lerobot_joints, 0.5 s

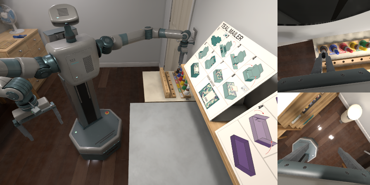R joints -25 120 31 127 -66 76 -132, 436 -372 236, 0 0 -100, 0 -100 0, 128. L joints 59 89 -53 72 87 -96 32, 426 795 133, 0 0 -100, 75 -66 0, 14. Torso joints 648. Base. Camera 1061 -334 856, -55 51 -66, 68 73 0
{"right_j1.pos": -24.6, "right_j2.pos": 120.4, "right_j3.pos": 31.2, "right_j4.pos": 126.8, "right_j5.pos": -65.8, "right_j6.pos": 76.2, "right_j7.pos": -131.6, "right_grip.pos": 100, "left_j1.pos": 59.0, "left_j2.pos": 88.6, "left_j3.pos": -52.7, "left_j4.pos": 72.5, "left_j5.pos": 87.4, "left_j6.pos": -95.8, "left_j7.pos": 32.0, "left_grip.pos": 11, "t1.pos": 647.7, "forward.pos": 0.0, "left.pos": 0.0, "turn_left.pos": 0.0}

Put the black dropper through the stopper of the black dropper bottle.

{"right_j1.pos": -24.7, "right_j2.pos": 120.4, "right_j3.pos": 31.2, "right_j4.pos": 126.8, "right_j5.pos": -65.8, "right_j6.pos": 76.2, "right_j7.pos": -131.5, "right_grip.pos": 100, "left_j1.pos": 56.4, "left_j2.pos": 88.9, "left_j3.pos": -54.5, "left_j4.pos": 72.7, "left_j5.pos": 88.9, "left_j6.pos": -91.5, "left_j7.pos": 32.1, "left_grip.pos": 9, "t1.pos": 647.7, "forward.pos": -0.1, "left.pos": 0.1, "turn_left.pos": 0.0}
